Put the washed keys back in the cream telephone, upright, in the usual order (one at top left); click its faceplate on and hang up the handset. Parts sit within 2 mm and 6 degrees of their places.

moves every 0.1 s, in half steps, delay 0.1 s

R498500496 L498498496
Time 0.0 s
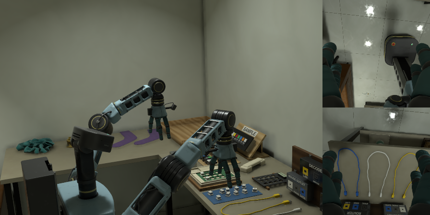C514 R550654590500600500461500592111t519434631i519566631m481566631r481434631e502627538 L491637685500600500539500408112t519566631i519434631m481434631r481566631e428619661

R498498496
R498492496e502496504 L498492496e504494500
R498486496e501488502 L499486498e504488500
R497476497e501478502 L499476498e504478500
R497468497e501472502 L498468496e504470500
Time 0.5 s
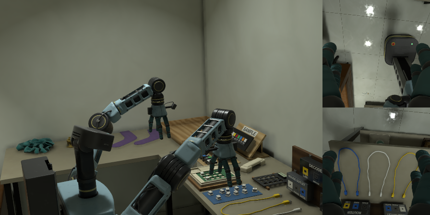C514 R550653590500600500461500592111t519434631i519566631m481566631r481434631e502626538 L491636686500600500539500408112t519566631i519434631m481434631r481566631e428618661

R497460497e502464504 L498458496e504460498
R498452496e502456504 L498450496e504454498
R498444496e502452506 L497442497e506448498
R498436496e500452511 L498436496e509446496
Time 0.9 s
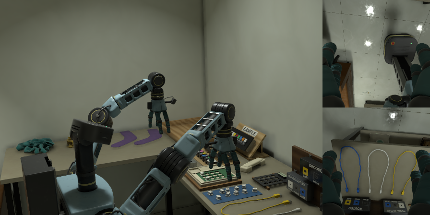C514 R550645590500600500461500592111t519434631i519566631m481566631r481434631e501618538 L491628685500600500539500408112t519566631i519434631m481434631r481566631e428610661

R498432496e500454515 L498432496e512442493
R498434496e501452513 L498434496e512442493
R498440496e501448506 L498440496e507444497
R497442497e502448506 L498440496e506444498
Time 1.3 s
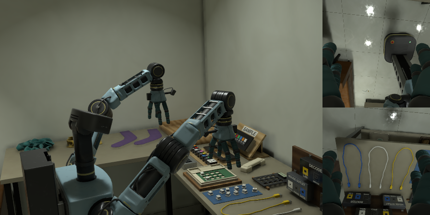C514 R550635590500600500461500592111t519434631i519566631m481566631r481434631e501612540 L491619685500600500539500408112t519566631i519434631m481434631r481566631e429603660

R497444497e502448504 L497442499e504444500
R497442497e502448504 L497442499e506444498
R498446496e501446502 L498444496e503448503
R498446496e501446502 L498444496e503446501
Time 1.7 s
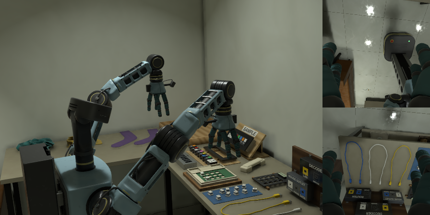C514 R550626591500600500461500592111t519434631i519566631m481566631r481434631e501603540 L491609686500600500539500408112t519566631i519434631m481434631r481566631e429593660

R498444496e502448504 L498442496e504446500
R498444496e501448502 L498442496e504446500
R498442496e502448504 L498440496e506444498
R498444496e501446502 L498442496e503446501
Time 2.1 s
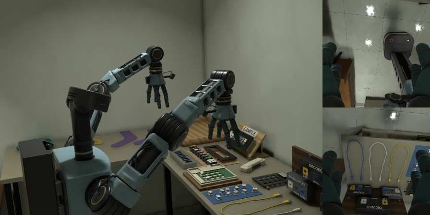C514 R551616591500600500461500592111t519434631i519566631m481566631r481434631e501591540 L491599686500600500539500408112t519566631i519434631m481434631r481566631e429582660

R498442496e502446504 L498440496e504444500
R497440497e502446504 L498440496e506442498
R497440497e502446504 L498440496e504444500
R496440495e502446504 L498440496e506442498
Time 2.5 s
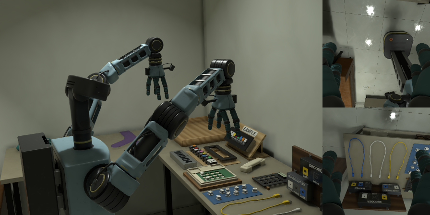C514 R551606591500600500461500592111t519434631i519566631m481566631r481434631e501582540 L491589686500600500539500408112t519566631i519434631m481434631r481566631e429572660

R498442494e502446504 L497442497e504444500
R498444494e501446502 L497444497e503446501
R498442496e502448504 L497442497e506446498
R497444497e502448504 L498442496e504446500
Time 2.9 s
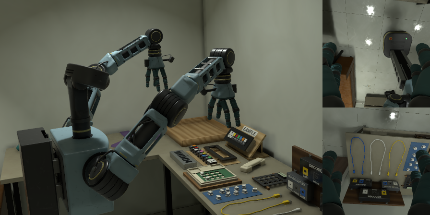C514 R551597590500600500461500592111t519434631i519566631m481566631r481434631e501572540 L491580686500600500539500408112t519566631i519434631m481434631r481566631e429563660

R497442497e502448504 L498440496e507444497
R498446494e501446502 L498444496e505446502
R498444494e502448504 L498442496e506446499
R498444494e502448504 L498442496e506446499
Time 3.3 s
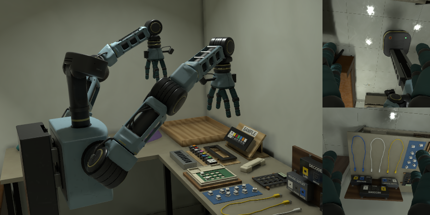C514 R551588590500600500461500592111t519434631i519566631m481566631r481434631e501563539 L491571686500600500539500408112t519566631i519434631m481434631r481566631e429554660

R497442497e502448506 L498442496e506444498
R497442497e502446504 L498442494e504444500
R498442496e502446504 L498440494e504444500
R498440494e502446504 L497440497e506444499
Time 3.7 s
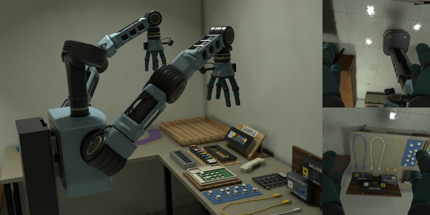C514 R550580591500600500461500592111t519434631i519566631m481566631r481434631e501556540 L491563686500600500539500408112t519566631i519434631m481434631r481566631e429547660

R498444494e501446502 L497442497e505446502
R496444495e502448504 L498442496e506446499
R496446495e501448502 L498444496e505446502
R497444497e502448504 L498444496e505448502
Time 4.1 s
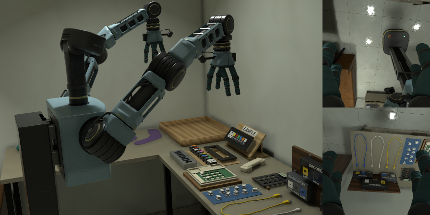C514 R550569591500600500461500592111t519434631i519566631m481566631r481434631e501544539 L491552686500600500539500408112t519566631i519434631m481434631r481566631e429535660

R498444496e502448504 L498442496e504446500
R498444496e501446502 L498444494e503446503
R498448494e503444497 L498446494e501446502
R498454494e503442492 L498454494e496446506
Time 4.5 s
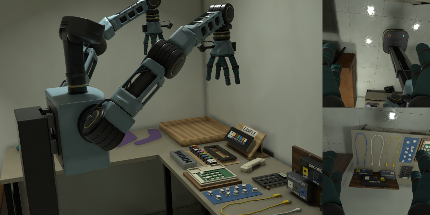C514 R551561591500600500461500592111t519434631i519566631m481566631r481434631e501537539 L491544686500600500539500408112t519566631i519434631m481434631r481566631e429528660

R496462495e504452494 L497462497e499456503
R498470494e501466497 L497470497e501468502
R498480494e501482502 L498480496e504482500
L498488496
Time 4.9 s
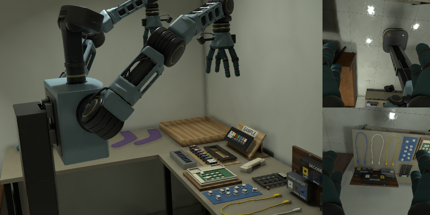C514 R551555590500600500461500592111t519434631i519566631m481566631r481434631e502527538 L491538686500600500539500408112t519566631i519434631m481434631r481566631e427520661

hold
hold
hold
B501500502
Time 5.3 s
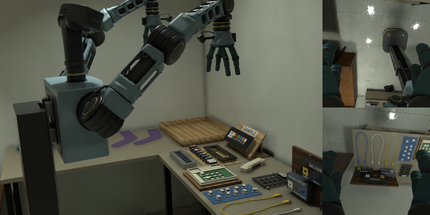C514 R551555591500600500461500592111t519434631i519566631m481566631r481434631e502527538 L491538686500600500539500408112t519566631i519434631m481434631r481566631e427519661

B505501507
B511502514
B518504522
B523505529
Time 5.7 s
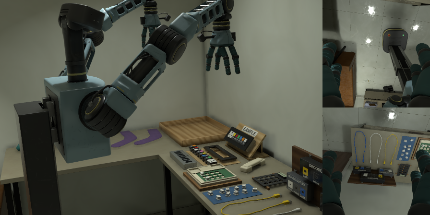C514 R552554597500600500457500590111t519434631i519566631m481566631r481434631e506527544 L489537690500600500543500410112t519566631i519434631m481434631r481566631e428519664

B529507537
R499500503 B533508543
B538509549
B542510554
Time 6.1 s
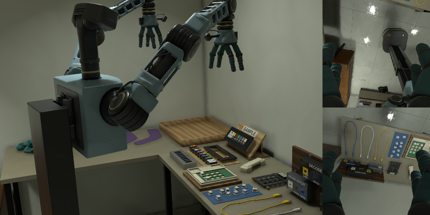C514 R558555622500600500447500585111t519434631i519566631m481566631r481434631e518527563 L484538707500600500553500415112t519566631i519434631m481434631r481566631e426519673

B546511560
B549512564
B551513567
B553514569
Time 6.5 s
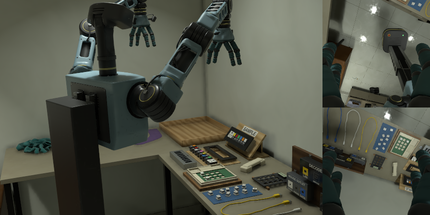C514 R561555655500600500434500575111t519434631i519566631m481566631r481434631e529527586 L474537726500600500566500425112t519566631i519434631m481434631r481566631e422519682

B554514570
B555514571
B554515571
B554515571
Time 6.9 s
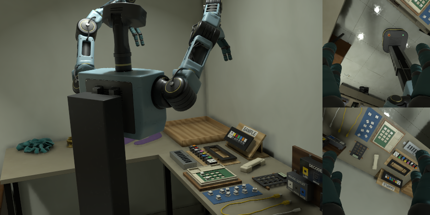C514 R556555698500600500420500560111t519434631i519566631m481566631r481434631e539527623 L457538750500600500580500440112t519566631i519434631m481434631r481566631e415519696

B552514569
B550512566
B548512562
B545511558
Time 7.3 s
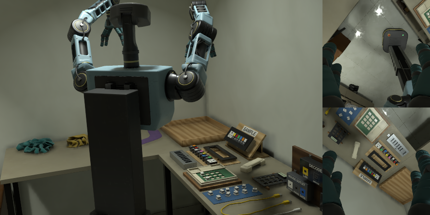C514 R541555741500600499409500541111t519434631i519566631m481566631r481434631e541527669 L432538771500600500591500459112t519566631i519434631m481434631r481566631e402519709

B541510553
B536508547
B531507541
B526506534
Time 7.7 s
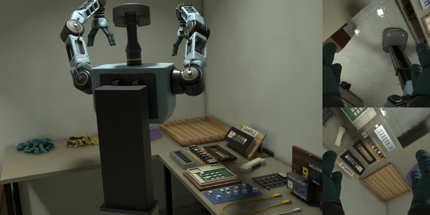C514 R527555767500600499404500527111t519434631i519566631m481566631r481434631e537527695 L415538781500600500596500472112t519566631i519434631m481434631r481566631e394519715

B521505527
B516503520
B510502512
hold
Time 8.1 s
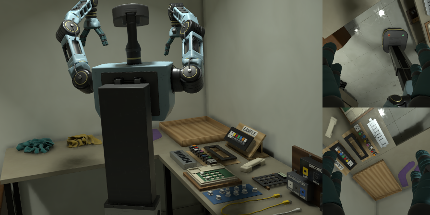C514 R519555778500600499402500521111t519434631i519566631m481566631r481434631e534527707 L407538784500600500598500479112t519566631i519434631m481434631r481566631e390519718

hold
hold
hold
hold
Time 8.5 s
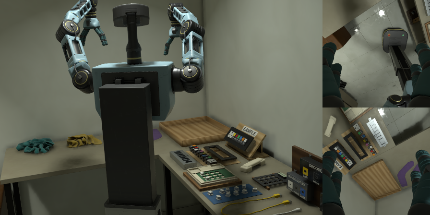C514 R519554777500600500402500521111t519434631i519566631m481566631r481434631e534527707 L407537783500600500598500479112t519566631i519434631m481434631r481566631e390519718

hold
hold
hold
hold
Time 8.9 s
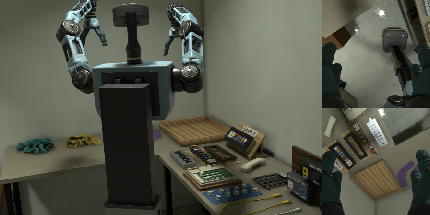C514 R519555778500600499402500521111t519434631i519566631m481566631r481434631e533527707 L407538785500600500598500479112t519566631i519434631m481434631r481566631e390519719

R501502493501500502500
R499520503501498513500
R496544517502496525500e539524514
R493578534504496550500
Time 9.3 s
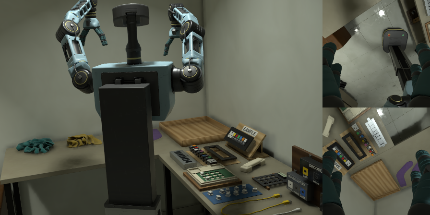C514 R518557779495600500402495520111t519434631i519566631m481566631r481434631e536528708 L407537784500600500598500479112t519566631i519434631m481434631r481566631e390519718

R487602547507500573500
R483616553511512597500
R481618552513526612500
R492604547513546618500
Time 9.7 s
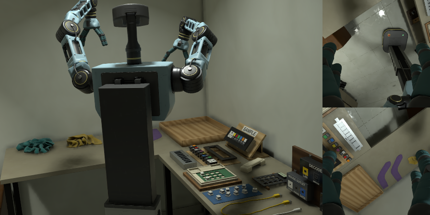C514 R515572786458591504412458521111t519434631i519566631m481566631r481434631e548535709 L407538784500600500598500479112t519566631i519434631m481434631r481566631e390519719

R509588542510562615500
R540576537504578607500
R568574532496590597500
R598582521485600587500
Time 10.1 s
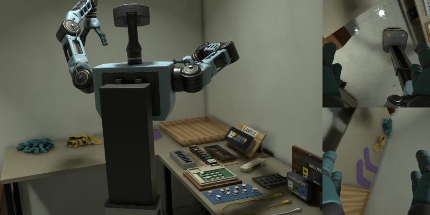C514 R517588795417544535472414542111t519434631i519566631m481566631r481434631e577557701 L407537784500600500598500479112t519566631i519434631m481434631r481566631e390519718

R622596507474606576500
R634610484464604563500
R636622462457598551500
R626628440452588540500
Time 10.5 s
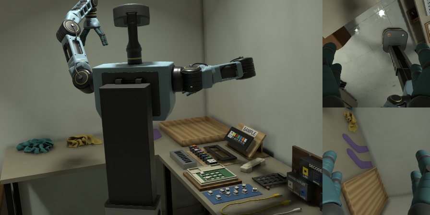C514 R535601797432524570527420554111t519434631i519566631m481566631r481434631e588568688 L407537784500600500598500479112t519566631i519434631m481434631r481566631e390519718

R614630421446580532500
R599630406443572524500
R584626390441564521500
R569622377442558518500e510478433
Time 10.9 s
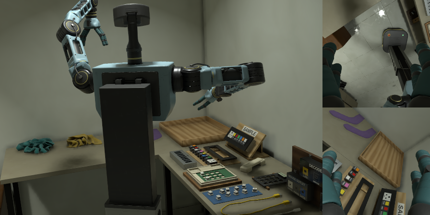C514 R556625783465540585568448552111t519434631i519566631m481566631r481434631e596572669 L407537784500600500598500479112t519566631i519434631m481434631r481566631e390519719

R558616365439552515500e510494426
R541610352436546514500e507514414
R526602341434538513500e500526409
R510590330434532513500e497528406
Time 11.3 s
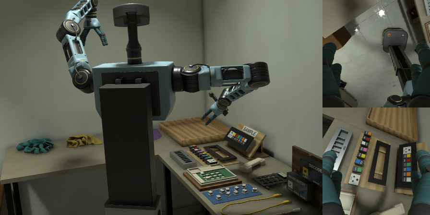C514 R565644760484565574585472544111t519434631i519566631m481566631r481434631e597573654 L407537784500600500598500479112t519566631i519434631m481434631r481566631e390519719

R501576328436528512500e492522410
R492562334439524511500e490512420
R485548348443520509500e489502433
R485532372453514507500
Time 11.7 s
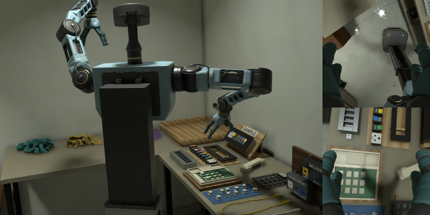C514 R565655735488584553592490537111t519434631i519566631m481566631r481434631e596576642 L407537784500600500598500479112t519566631i519434631m481434631r481566631e390519719

R484520402463510505500
R489510439477506503500
hold
hold
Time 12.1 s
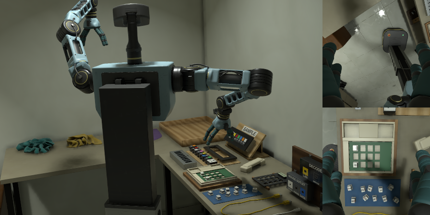C514 R563659719488592536595500532111t519434631i519566631m481566631r481434631e593575634 L407537784500600500598500479112t519566631i519434631m481434631r481566631e391519719

hold
hold
R499506492500486500500t500512500i500488500m500488500r500512500
R498514479500470500500
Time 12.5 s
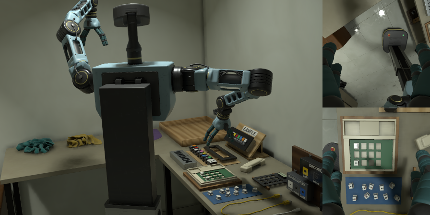C514 R563659719487593535594500534111t519436631i519564631m481564631r481436631e593575634 L407537784500600500598500479112t519566631i519434631m481434631r481566631e390519719

R497530458500442500500t500511500i500489500m500489500r500511500
R496542441500416500500t500510499i500490499m500490499r500510499
R496554425500394500500t500511500i500489500m500489500r500511500
R497560416500380500500t500511500i500489500m500489500r500511500
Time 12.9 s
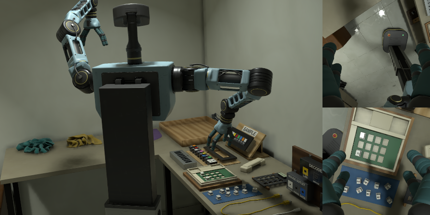C514 R562665710475593527573500568081t519452631i519550631m481550631r481451631e593575632 L407537784500600500598500479112t519566631i519434631m481434631r481566631e390519719

R498564409501372502500t500512500i500488500m500488500r500511500
R499566407501368502500t500512500i500489500m500489500r500511500
R501568406501368502500t500512500i500489500m500489500r500511500
R503568405500368500500t500512500i500489500m500489500r500511500
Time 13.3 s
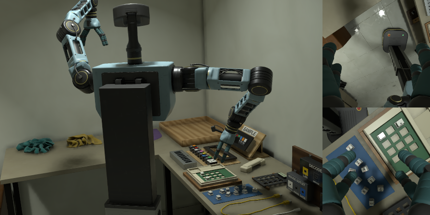C514 R562676695462593504511500599054t519466631i519537631m481537631r481463631e594575637 L407537784500600500598500479112t519566631i519434631m481434631r481566631e391519719

R507572404500368500500t500512500i500488500m500488500r500512500
R509576405499368498500t500512500i500488500m500488500r500512500
R510586411500376500500t500506500i500488500m500488500r500512500
R509590420500388500500t500504500i500494500m500494500r500506500
